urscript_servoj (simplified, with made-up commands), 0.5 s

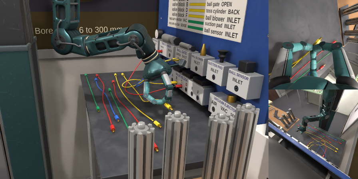R joints 34 -12 116 17 -73 96, 344 -212 63, 9 -54 -83, -79 -55 27, 1, tips 0 -10 136, 6 3 134, -8 5 137. Torso joints 752. Base. Camera 55 -895 375, 25 91 -34, 97 -26 1
servoj([0.5906, -0.2121, 2.0281, 0.2898, -1.2662, 1.6736])
rq_move(254)
set_thumb([0.000, -0.010, 0.136])
set_index([0.006, 0.003, 0.134])
set_middle([-0.008, 0.005, 0.137])
set_torso([0.752])
set_base([0.000, 0.000, 0.0000])

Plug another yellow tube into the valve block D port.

servoj([0.5080, -0.2499, 2.0861, 0.4159, -1.3315, 1.4059])
rq_move(255)
set_thumb([0.000, 0.002, 0.128])
set_index([-0.006, -0.003, 0.125])
set_middle([0.009, -0.005, 0.123])
